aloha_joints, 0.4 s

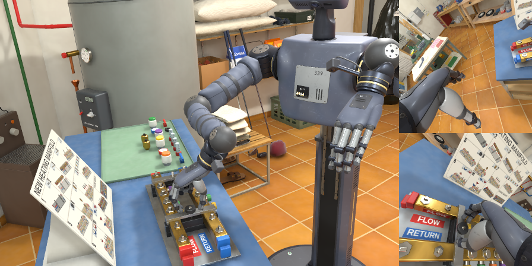R joints 70 13 -77 77 33 -104 102, 625 -86 84, 0 0 -100, 68 -73 0, 42, tips 14 18 124, 24 75 125, 6 76 125, -10 40 64, -22 40 57. L joints 82 68 -56 119 72 -90 46, 500 300 307, 0 0 -100, -100 0 0, 96, tips 15 12 123, 21 -106 124, 4 -106 125, -13 -107 122, -28 -104 102. Torso joints 737. Base. Camera 1230 610 682, -64 -67 -38, -70 71 -8
[1.439, 1.189, -0.984, 2.076, 1.265, -1.568, 0.806, 1.00, 0.015, 0.012, 0.123, 0.021, -0.106, 0.124, 0.004, -0.106, 0.125, -0.013, -0.107, 0.122, -0.028, -0.104, 0.102, 1.217, 0.233, -1.342, 1.351, 0.576, -1.808, 1.788, 0.44, 0.014, 0.018, 0.124, 0.024, 0.075, 0.125, 0.006, 0.076, 0.125, -0.010, 0.040, 0.064, -0.022, 0.040, 0.057, 0.737, 0.000, 0.000, 0.000]

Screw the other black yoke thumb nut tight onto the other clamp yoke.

[1.441, 1.187, -0.984, 2.078, 1.265, -1.572, 0.808, 1.00, 0.015, 0.012, 0.123, 0.021, -0.106, 0.124, 0.004, -0.106, 0.125, -0.013, -0.107, 0.122, -0.028, -0.104, 0.102, 1.256, 0.291, -1.334, 1.447, 0.621, -1.851, 1.779, 0.44, 0.014, 0.018, 0.124, 0.024, 0.076, 0.125, 0.006, 0.075, 0.125, -0.010, 0.040, 0.066, -0.021, 0.040, 0.059, 0.737, 0.000, 0.000, 0.000]
